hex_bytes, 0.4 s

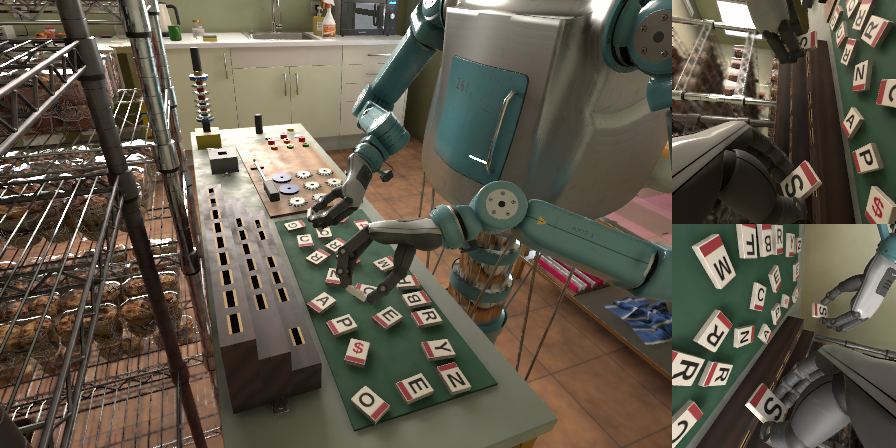R -27 392 654, -81 59 -2, 7 6 -100, 29, tips 15 23 124, 21 67 125, 4 66 126. L 46 379 431, -52 71 -48, 83 28 -48, 28, tips 14 -24 125, 21 -67 126, 4 -67 125. Base. Camera 501, 1 53 85, 100 -3 0

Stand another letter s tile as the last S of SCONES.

5A681F9E38044537D7DB28008008008008008008007EE7F975E6288519FD5B89AEDC3800800800800800800800800800800800800
